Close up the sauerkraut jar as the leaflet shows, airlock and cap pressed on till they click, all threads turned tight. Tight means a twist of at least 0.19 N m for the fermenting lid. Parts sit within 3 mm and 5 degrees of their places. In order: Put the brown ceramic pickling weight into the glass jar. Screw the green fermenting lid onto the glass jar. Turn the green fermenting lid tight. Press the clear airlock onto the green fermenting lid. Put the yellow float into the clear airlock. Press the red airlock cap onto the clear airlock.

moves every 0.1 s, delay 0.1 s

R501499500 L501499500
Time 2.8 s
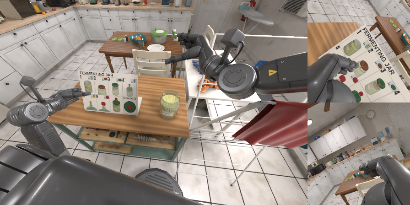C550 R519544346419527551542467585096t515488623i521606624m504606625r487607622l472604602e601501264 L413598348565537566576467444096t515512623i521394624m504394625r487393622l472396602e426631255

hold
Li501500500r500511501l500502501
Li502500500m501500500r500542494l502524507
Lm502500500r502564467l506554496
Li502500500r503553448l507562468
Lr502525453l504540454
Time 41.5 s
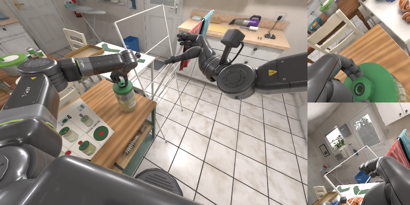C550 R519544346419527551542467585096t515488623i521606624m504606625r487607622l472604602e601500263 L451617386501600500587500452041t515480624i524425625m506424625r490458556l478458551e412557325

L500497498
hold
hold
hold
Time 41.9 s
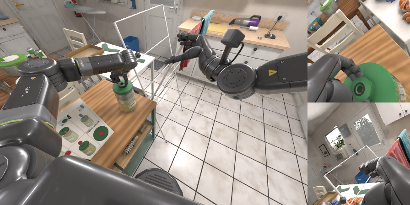C550 R519544346419527551542467585096t515488623i521606624m504606625r487607622l472604602e601500263 L451617386501600500587500452041t515480624i524425625m506424625r490458556l478458551e411557325

hold
L501504500499500501500
L501510501
L501512500
L501510499
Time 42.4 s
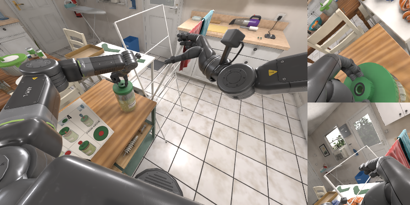C550 R519544346419527551542467585096t515488623i521606624m504606625r487607622l472604602e601500263 L451619387500600499588500452041t515480624i524425625m506424625r490458556l478458551e412558325

L501508499
L501506499
L501503498
hold
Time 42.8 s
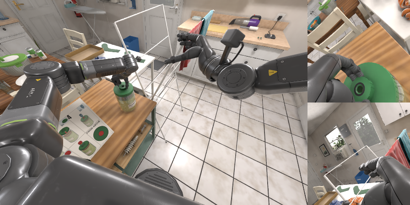C550 R519544346419527551542467585096t515488623i521606624m504606625r487607622l472604602e601500263 L451623387500600499588500452041t515480624i524425625m506424625r490458556l478458551e413560325

hold
L501501498500512500500
L501501498500526500500
L501501497500542500500e468492482
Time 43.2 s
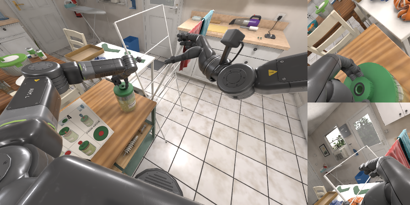C550 R519544346419527551542467585096t515488623i521606624m504606625r487607622l472604602e601500263 L451623387500600500582500443041t515480624i524425625m506424625r490458556l478458551e412560325

L500501497499552500500
L500501497499558499500
L500501497500558499500
L500501497501553499500e473495476
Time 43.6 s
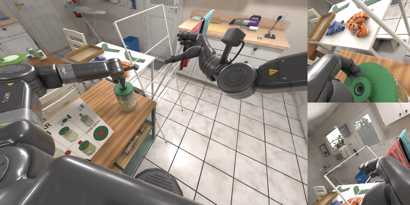C550 R519544346419527551542467585096t515488623i521606624m504606625r487607622l472604602e601500264 L451623387500600499526499403041t515481624i524426625m506424625r490458556l478458551e398557317

L501501497500549500500
L500501497500544500500
L500500497500540499500
L500500498500537499500e497499497
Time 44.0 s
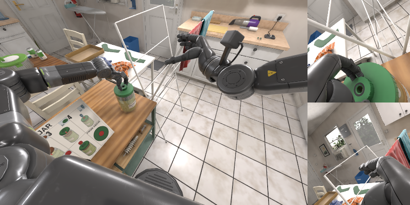C550 R519545346419527551542467585096t515488623i521606624m504606625r487607622l472604602e601501264 L451624386499600499462499408041t515480624i524426625m506424625r490458556l478458551e390556309

L500500498500536499500
L500500498500536499500
L500500498500537499500m500515496r500499500e508516507
L500499499500537499500e512522509
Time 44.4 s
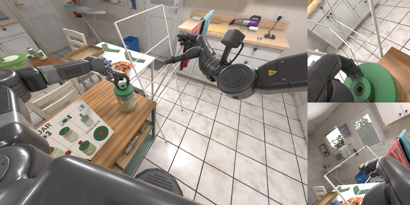C550 R519544346419527551542467585096t515488623i521606624m504606625r487607622l472604602e601501264 L451623386500600499422499437041t515481624i524426625m506424625r490458556l478458551e390557309

L500499498500536499500
L501500498500533499500t502474493i499513498m500513497
L501499498500523500500t501489498i500506499m500506499
L501498498t500501500i500499500m500499500
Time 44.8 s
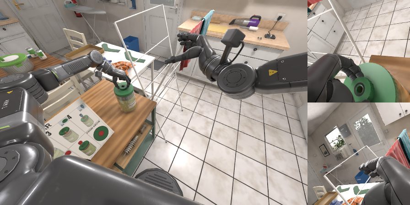C550 R519544346419527551542467585096t515488623i521606624m504606625r487607622l472604602e601501263 L451623386500600499402500479041t515481624i524426625m506424625r490457556l478458551e396563313

L501496498t500501500
L501495498t500501500i499498500m500498500
L501495499501494500500t500501500i500498500m500498500
L501497499501485500500t500504500i500495500m500496500r500501500
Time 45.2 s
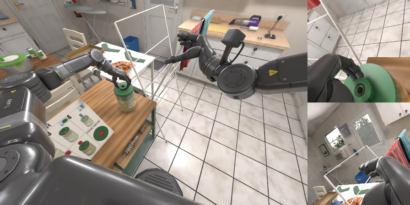C550 R519544346419527551542467585096t515488623i521606624m504606625r487607622l472604602e601500263 L451623386500600499401500483046t515484624i524424625m506422625r490457556l478458551e398564315

L501498499500474500500t500507500i500494500m500495500r500500503l500501501
L501499499500464501500t500505500i500496500m500497500r500502506l501502505
L501498499500460501500r500501504l500502504
L502498499501460500500t501500500r500502506l501502506
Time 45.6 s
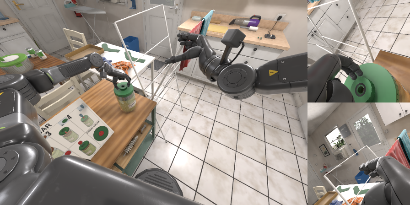C550 R519544346419527551542467585096t515488623i521606624m504606625r487607622l472604602e601501263 L451622386499600499415499447057t515489624i524418625m506418625r490458560l478460554e392562310

L502498499501462499500t500499500r500501505
L502499499500462500500l501500504
L501498499500461500500l500500502
L502498500500458500500
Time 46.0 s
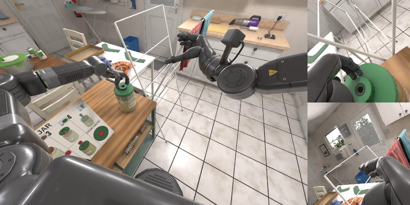C550 R519544346419527551542467585096t515488623i521606624m504606625r487607622l472604602e601501264 L451622386500600499453499412056t515489624i524418625m506418625r490460565l479461559e389559307

L501499500500453501500
L501499500500450501500
L501499500501448501500e527506524
L501498501501449501500
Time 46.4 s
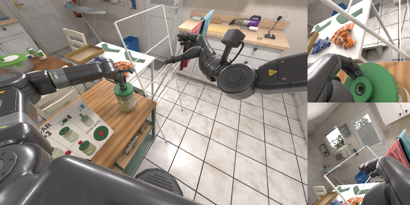C550 R519544346419527551542467585096t515488623i521606624m504606625r487607622l472604602e601501264 L451622386501600499516499401056t515489624i524418625m506418625r490460566l478461559e393561311

L501498500500448501500
L500499500499450501500e538507525
L500500498499457501500
L500499499499468501500t500496500i500503500m500503500
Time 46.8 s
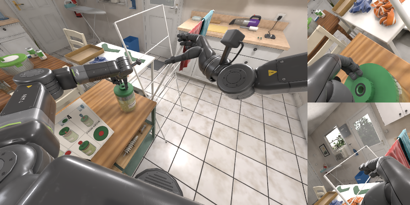C550 R519544346419527551542467585096t515488623i521606624m504606625r487607622l472604602e601501263 L451622387501600500575499434056t515489624i524418625m506418625r490460566l478461559e406564321

L500501498499483501500t500491500i500509500m500509500
L500503498t500496500i500502500m500501500
L500504498500499500500t501487499i499506500m500506499r500500498l501500499
L501504498500503500500t502477495i499510498m500510497r500500497l501499497
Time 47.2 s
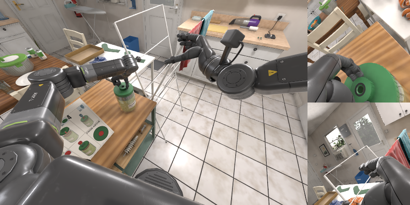C550 R519544346419527551542467585096t515488623i521606624m504606625r487607622l472604602e601500263 L451623387500600499588500452047t515484624i524423625m506421625r490460566l478461559e412565324

L501502499500514500500t502470492i499515497m499514496
L501501499500527500500r500500497e480494490
L501501498500542500500t502470492i499517497m500516496r500500497l500500498
L500500498500553499500l500500498
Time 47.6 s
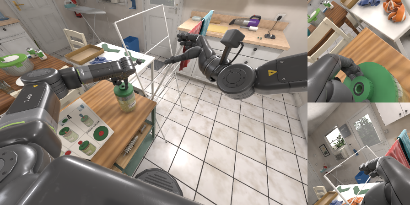C550 R519544346419527551542467585096t515488623i521606624m504606625r487607622l472604602e601501264 L451624387500600500574500432042t515480624i524424625m505423625r490460562l479460556e409565323

L500500497499559499500r500500497l500499498
L500500497500558499500t503470491l501499498e465491472
L501500497500555500500r500499497l500499498
L501500497500549499500e481490482
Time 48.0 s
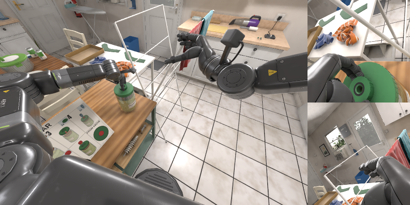C550 R519544346419527551542467585096t515488623i521606624m504606625r487607622l472604602e601500264 L451624386500600499505499400042t514481624i524425625m507423625r490460559l479459554e395561313

L501500497500545499500t504470491r500499498l500499498
L500500498500541499500
L500500498501539499500
L500500498500537499500i498515497r500499499
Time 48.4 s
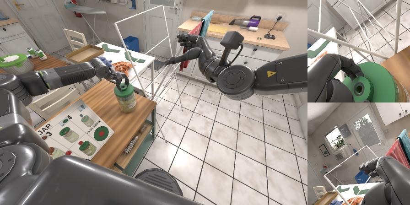C550 R519545346419527551542467585096t515488623i521606624m504606625r487607622l472604602e602501264 L451625386499600498448498414042t515481624i524425625m507424625r490459557l478458552e389559308

L500500498500538499500
L501499499500538500500
L501499498501537499500e514516512
L501499498500536499500
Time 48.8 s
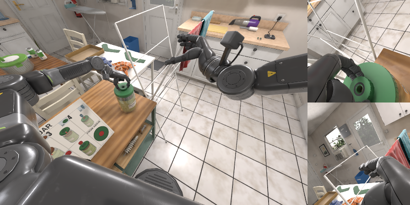C550 R519545346419527551542467585096t515488623i521606624m504606625r487607622l472604602e602501264 L451625386499600499413499451042t515481624i524425625m507424625r490458556l478458551e392562310

L501499498500531499500
L501499498500518500500
hold
hold
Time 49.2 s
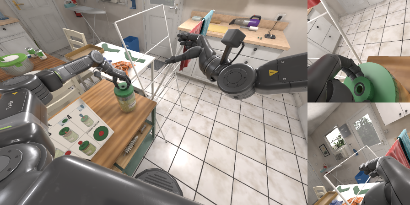C550 R519544346419527551542467585096t515488623i521606624m504606625r487607622l472604602e601501263 L450624386500600499401500483042t515481624i524425625m506424625r490458556l478458551e398566314

hold
L501497498t502479495i499510498m500509498
Lt500495500i500502500m500502500
L502495498t500501500i500499500m500499500
L501494498500499500500t500501500i500499500m500499500
L501495499500492500500t501501500i500498500m500498500
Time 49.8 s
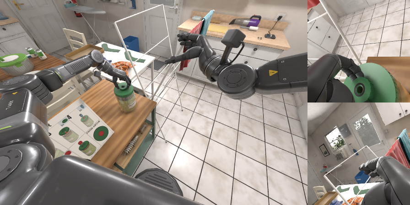C550 R519544346419527551542467585096t515488623i521606624m504606625r487607622l472604602e601501263 L451624385500600499401500483046t515484625i524424625m506423625r490458556l478458551e398565314

L501496499500483500500t500501500i500497500m500498500
L501498499500472500500t500507500i500494500m500494500r500501502l500501501
L501499499500463501500m500496500r500503503l500502504
L501499499500460501500t500504500m500498500r500501506l500501503
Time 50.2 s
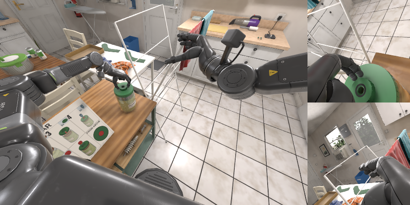C550 R519544346419527551542467585096t515488623i521606624m504606625r487607622l472604602e601501263 L451623386500600499410499456053t515487625i524420625m506419625r490458557l478459552e394564311

L502498499501461500500r500501504l501501506
L502498499501461500500t500499500r500500503
L502499499500460500500r500500502
L501498500500459500500r500500502l500500502
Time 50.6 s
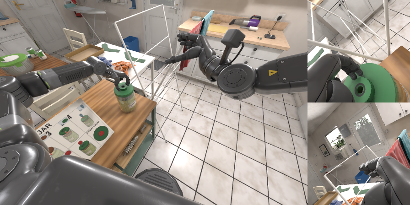C550 R519544346419527551542467585096t515488623i521606624m504606625r487607622l472604602e601501264 L451623386500600499446499416057t515489625i524418625m506418625r490460562l479460558e389561307

L501498500500457500500r500500502
L501498500501453501500r500500502l500501501
L501499500501450501500r500500502
L501499500500448501500e528507524
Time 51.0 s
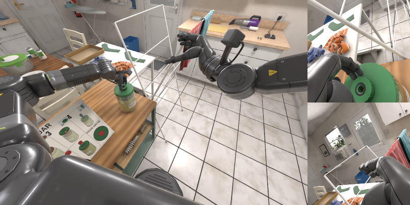C550 R519544346419527551542467585096t515488623i521606624m504606625r487607622l472604602e601501264 L451623386500600499503499400057t515489624i524418625m506418625r490460565l479461559e391562309

L501499500500447501500
L501498500500447501500
L501499499500453501500e537507524
L500499499499461501500
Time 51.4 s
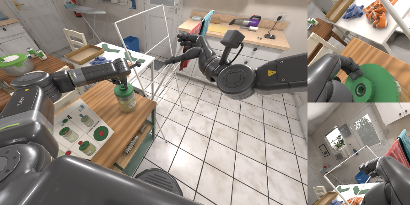C550 R519545346419527551542467585096t515488623i521606624m504606625r487607622l472604602e601501264 L451623387501600500568500427057t515489624i524418625m506418625r490460566l479461560e403566319

L500500498499473501500t500495500i500505500m500505500
L500501498499486501500t500489500i500511500m500511500
L500503498t500496500i499502500m500502500
L501504499t501489499i499504500m500504499r500499498l500499498
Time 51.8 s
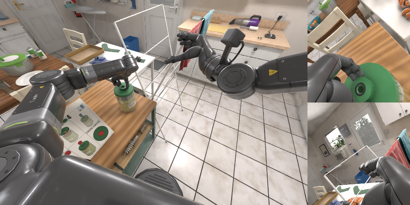C550 R519544346419527551542467585096t515488623i521606624m504606625r487607622l472604602e601500263 L451623387500600499588500452046t515483625i524424625m506423626r490460566l479461560e412567324

L502504498500506500500t502479495i498508498m500508497r500500497l501500497
L501502498500518500500t502472492i499514497m499513496
L501501498500532499500t502474493m500514496r500500497l501500497
L501500498500546499500t502471492i499518497m500518496r500500497e464491479
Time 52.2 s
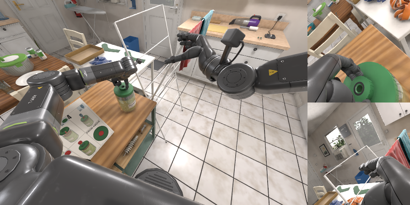C550 R519544346419527551542467585096t515488623i521606624m504606625r487607622l472604602e601500263 L451624387500600499580500440042t516480624i524424625m506423625r491460563l479461557e411568323

L500500498500555499500l500500498
L501500498500560499500t502471492i498516497m500517496r500500497l500500498
L501500497500557499500l500500498
L501500497500552499500e476490479
